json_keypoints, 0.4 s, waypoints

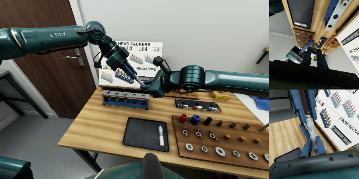R 483 19 220, 50 65 -57, 86 -38 34, 17. L 485 69 271, -1 -66 -75, 100 -1 0, 18. Base. Head 8 39. Camera 114 12 492, 77 11 -63, 14 -99 0
{"right": {"points": [422.1, -58.8, 288.4, 466.7, 26.4, 214.2, 498.5, 12.6, 226.5]}, "left": {"points": [486.1, 148.0, 361.6, 504.5, 69.0, 271.2, 466.1, 69.3, 271.3]}, "base": [0.0, 0.0, 0.000], "head": [0.142, 0.680]}

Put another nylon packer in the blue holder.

{"right": {"points": [421.8, -58.9, 288.2, 459.9, 29.1, 211.5, 504.7, 9.7, 228.9]}, "left": {"points": [486.0, 148.2, 362.0, 500.0, 69.2, 271.5, 470.7, 69.4, 271.5]}, "base": [-0.2, 0.1, 0.000]}
